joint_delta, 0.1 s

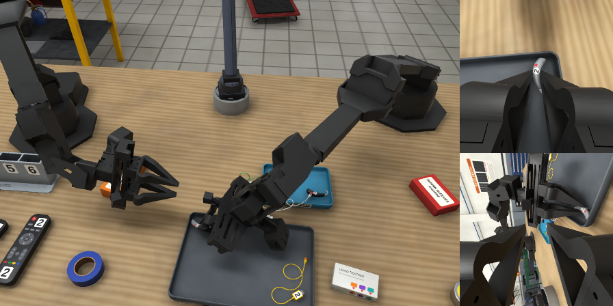R joints 24 15 127 109 58 122, 384 -144 114, 16 95 -25, 3 -26 -97, 26. L joints 48 65 31 37 70 106, 408 -90 15, -24 -58 -78, -92 39 0, 9. Camera 826 -71 633, -71 6 -71, 9 100 -1

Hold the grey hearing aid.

L500500500500500500495
